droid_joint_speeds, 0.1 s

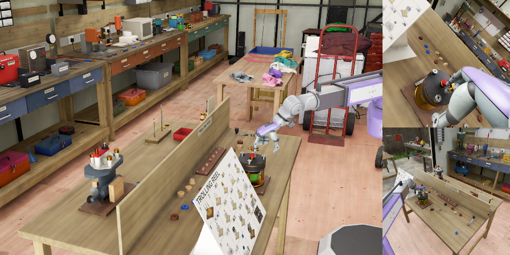R joints -46 87 120 -20 -55 35, 568 480 168, 0 0 -100, 95 31 0, 44, tips 15 2 122, 15 86 122, 6 36 87, -8 31 78, -18 32 70. Torso joints 701. Base. Camera 279 2129 907, 33 -87 -36, -93 -36 0

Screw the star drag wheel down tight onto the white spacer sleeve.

[0.10, 0.00, 0.021, 0.06, 0.03, -0.12, 0.51, 0.000, 0.000, 0.000, 0.000, 0.000, 0.000, 0.000, 0.000, 0.000, 0.000, 0.000, 0.000, 0.000, 0.000, 0.000, 0.000, 0.000, 0.000, 0.00]
